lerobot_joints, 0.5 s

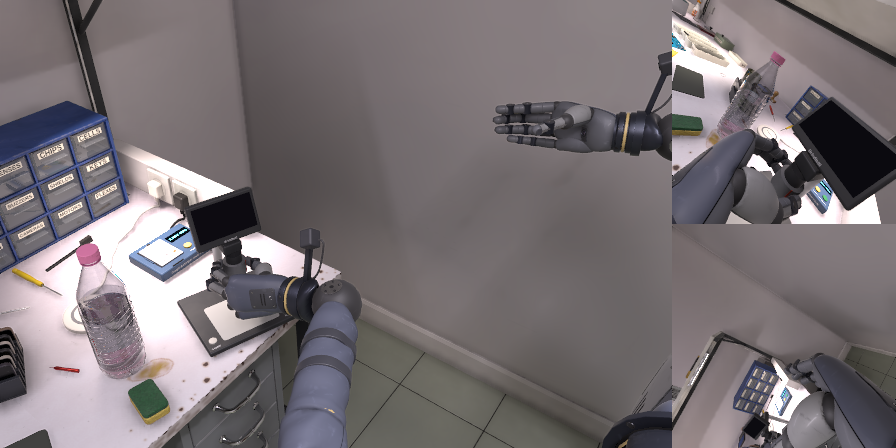R joints -13 42 41 138 -109 54 -83, 451 -323 363, 58 81 1, 79 -57 -23, 96, tips 15 -12 123, 21 106 124, 4 106 125, -13 107 122, -28 104 102. L joints 51 8 -68 69 -28 -69 166, 739 27 125, 88 -39 -28, -40 -91 0, 31, tips 16 -24 124, 23 -70 125, 6 -70 125, -10 -43 56, -22 -42 51. Torso joints 574. Camera 107 451 755, 55 -59 -59, -73 -68 0
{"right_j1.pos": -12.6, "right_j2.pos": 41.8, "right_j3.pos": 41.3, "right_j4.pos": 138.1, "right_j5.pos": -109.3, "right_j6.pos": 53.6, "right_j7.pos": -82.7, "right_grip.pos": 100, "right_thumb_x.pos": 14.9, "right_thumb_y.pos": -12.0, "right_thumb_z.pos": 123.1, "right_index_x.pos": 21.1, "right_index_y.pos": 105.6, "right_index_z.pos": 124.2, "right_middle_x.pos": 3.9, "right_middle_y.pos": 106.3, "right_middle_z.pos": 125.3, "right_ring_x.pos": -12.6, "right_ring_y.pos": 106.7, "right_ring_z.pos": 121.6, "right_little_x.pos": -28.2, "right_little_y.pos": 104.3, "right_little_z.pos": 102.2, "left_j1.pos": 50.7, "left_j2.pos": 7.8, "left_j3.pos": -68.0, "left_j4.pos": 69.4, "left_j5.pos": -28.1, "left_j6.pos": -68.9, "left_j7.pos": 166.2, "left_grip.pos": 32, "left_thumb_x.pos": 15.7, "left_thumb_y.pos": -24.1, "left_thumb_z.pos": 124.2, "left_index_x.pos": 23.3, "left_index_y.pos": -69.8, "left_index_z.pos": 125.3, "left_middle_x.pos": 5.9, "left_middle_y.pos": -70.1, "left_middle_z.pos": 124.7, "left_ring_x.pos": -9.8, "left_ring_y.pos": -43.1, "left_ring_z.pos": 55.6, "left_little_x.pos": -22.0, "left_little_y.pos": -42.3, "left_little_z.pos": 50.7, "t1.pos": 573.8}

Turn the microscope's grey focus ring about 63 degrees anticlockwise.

{"right_j1.pos": -12.4, "right_j2.pos": 42.0, "right_j3.pos": 41.2, "right_j4.pos": 138.1, "right_j5.pos": -109.4, "right_j6.pos": 53.7, "right_j7.pos": -82.4, "right_grip.pos": 100, "right_thumb_x.pos": 14.9, "right_thumb_y.pos": -12.0, "right_thumb_z.pos": 123.1, "right_index_x.pos": 21.1, "right_index_y.pos": 105.6, "right_index_z.pos": 124.3, "right_middle_x.pos": 3.9, "right_middle_y.pos": 106.3, "right_middle_z.pos": 125.3, "right_ring_x.pos": -12.6, "right_ring_y.pos": 106.7, "right_ring_z.pos": 121.6, "right_little_x.pos": -28.2, "right_little_y.pos": 104.3, "right_little_z.pos": 102.2, "left_j1.pos": 53.5, "left_j2.pos": -3.5, "left_j3.pos": -68.4, "left_j4.pos": 55.3, "left_j5.pos": -29.2, "left_j6.pos": -83.2, "left_j7.pos": 171.8, "left_grip.pos": 17, "left_thumb_x.pos": 17.8, "left_thumb_y.pos": -66.1, "left_thumb_z.pos": 105.2, "left_index_x.pos": 20.6, "left_index_y.pos": -46.2, "left_index_z.pos": 117.3, "left_middle_x.pos": 5.2, "left_middle_y.pos": -48.6, "left_middle_z.pos": 115.9, "left_ring_x.pos": -9.9, "left_ring_y.pos": -43.4, "left_ring_z.pos": 55.5, "left_little_x.pos": -21.3, "left_little_y.pos": -41.4, "left_little_z.pos": 51.4, "t1.pos": 572.7}
